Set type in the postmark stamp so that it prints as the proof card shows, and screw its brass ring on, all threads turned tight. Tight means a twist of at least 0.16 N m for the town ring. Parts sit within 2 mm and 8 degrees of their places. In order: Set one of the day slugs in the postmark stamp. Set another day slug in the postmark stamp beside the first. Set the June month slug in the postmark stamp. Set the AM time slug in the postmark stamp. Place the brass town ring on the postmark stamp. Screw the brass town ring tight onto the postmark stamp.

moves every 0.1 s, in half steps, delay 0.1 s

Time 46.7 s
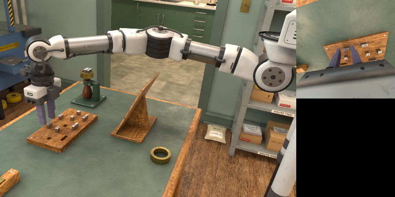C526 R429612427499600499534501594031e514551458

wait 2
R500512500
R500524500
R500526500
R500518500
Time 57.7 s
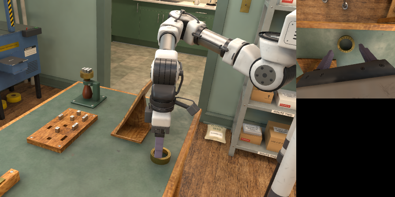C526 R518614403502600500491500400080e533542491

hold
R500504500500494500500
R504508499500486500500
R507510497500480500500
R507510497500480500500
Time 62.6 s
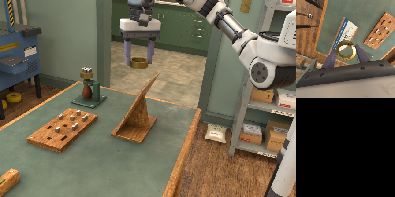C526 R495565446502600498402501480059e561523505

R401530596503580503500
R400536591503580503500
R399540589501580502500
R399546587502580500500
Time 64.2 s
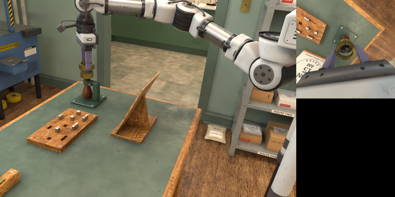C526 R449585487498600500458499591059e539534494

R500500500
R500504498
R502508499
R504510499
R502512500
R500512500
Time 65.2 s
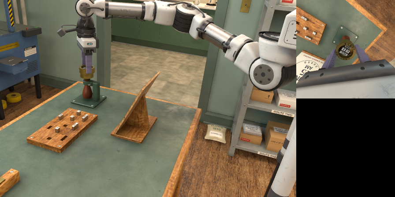C526 R449589487498600500458499591059e540536495

R500510498
R500512498
R500500500
hold
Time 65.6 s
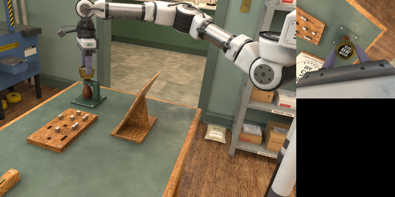C526 R449590487498600500458499591059e540536495

hold
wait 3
R502492499
R502484499
R500482500500496500500
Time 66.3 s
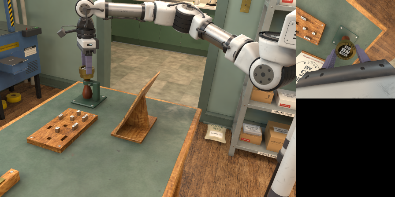C526 R449590487498600500458499591059e540536495

R500482500500494500500
R500484500
R502496500500498500500
R500502502
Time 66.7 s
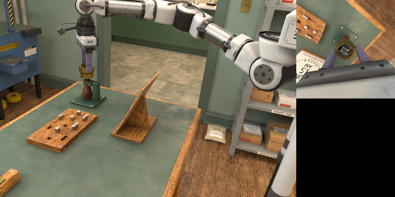C526 R449587487498600500456499590058e540535495

hold
hold
R500502500
R500508500
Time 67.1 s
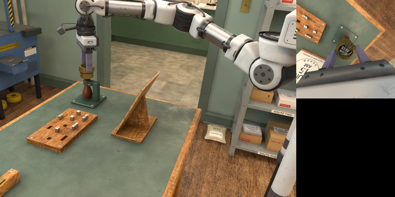C526 R449587487498600500455499589058e540535495

R500510500
R500512500
R500512500
R500512500
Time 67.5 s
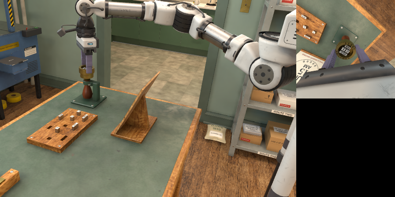C526 R449589487498600501455499589058e540536495

hold
R500500500
hold
hold
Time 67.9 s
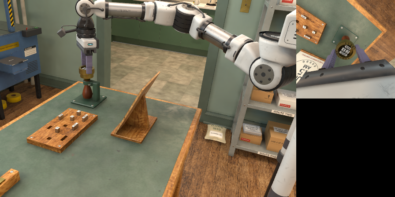C526 R449589487498600500455499589058e540536495

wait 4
R500502502
R500504502
R500506502
hold
hold
R500508500
hold
R500508502
R498506501
hold
R501508504
hold
R500508502
R502506500
hold
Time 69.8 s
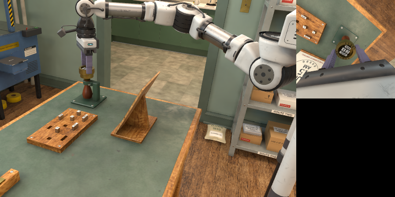C526 R449589487498600500455499589058e540536495

R502508500
R500508498
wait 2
R499506498
R496506499
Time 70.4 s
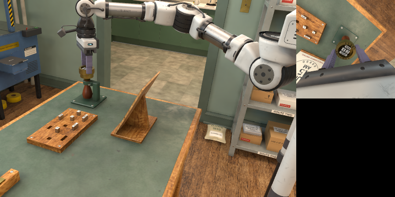C526 R449589487498600500455499589058e540536495

R496508499
hold
R496506501
R493508503
R495508503
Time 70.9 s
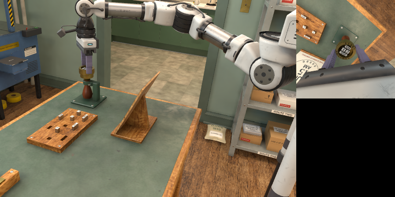C526 R449589487498600500455499589058e539536495

R497506503
R497508505
hold
R499506506
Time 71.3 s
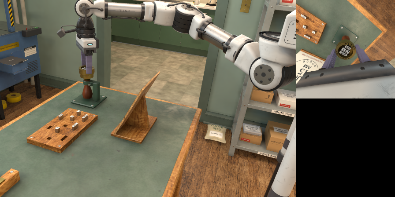C526 R449589487499600500455499589058e539536495

R501508506
R503508507
hold
R505508505
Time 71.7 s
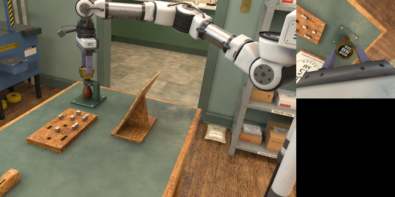C526 R449589487498600500455499589058e540536495

R505508503
R507508504
R508506502
R508508500
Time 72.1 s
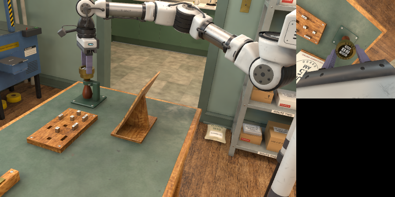C526 R449589487497600500455499589058e540536496

R506508499
R502508499
R500506500
R498506500
R496508501
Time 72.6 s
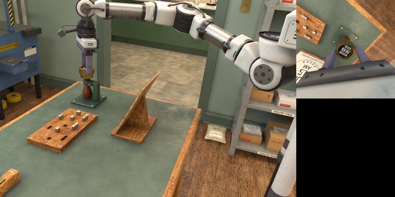C526 R449589487498600500455499590058e540536495

R494508501
hold
R496508501
hold
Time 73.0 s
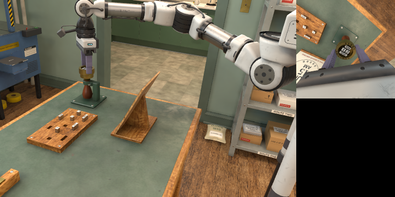C526 R449589487499600500455499589058e539537495

R494506499
R492508498
R490508500
hold
R492506500
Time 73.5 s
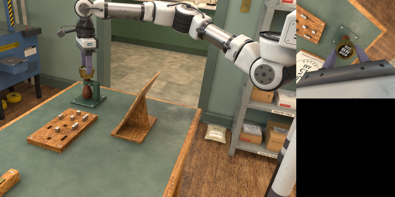C526 R449589487499600501455499589058e539537494

R496508499500502502500
R498508500498502500500
R500506498499500498500
R502504499
